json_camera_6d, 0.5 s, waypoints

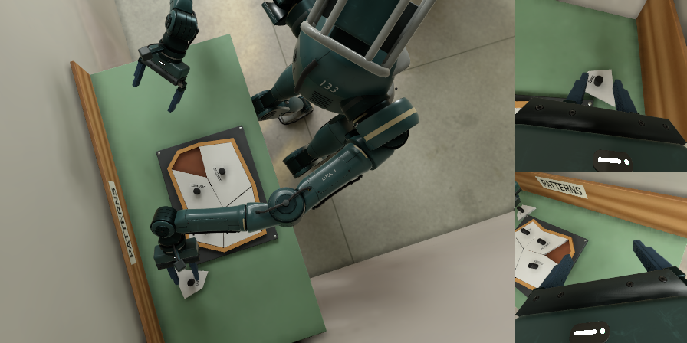R -281 -209 1033, -46 69 55, -81 -59 5, 110. L -198 294 1056, 14 81 56, -98 20 -4, 46. Base. Camera 1154, 1 -11 -99
{"right": {"position": [-0.281, -0.209, 1.033], "rotation": [-0.361, 0.423, -0.831, -0.809, -0.585, 0.053], "gripper": 0.110}, "left": {"position": [-0.198, 0.294, 1.056], "rotation": [0.149, 0.544, -0.826, -0.978, 0.203, -0.043], "gripper": 0.046}, "base": [0.000, 0.000, 0.000]}

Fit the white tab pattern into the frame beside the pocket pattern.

{"right": {"position": [-0.280, -0.209, 1.033], "rotation": [-0.361, 0.423, -0.831, -0.809, -0.586, 0.053], "gripper": 0.110}, "left": {"position": [-0.193, 0.323, 1.098], "rotation": [0.142, 0.536, -0.832, -0.978, 0.204, -0.036], "gripper": 0.046}, "base": [0.000, 0.000, 0.000]}
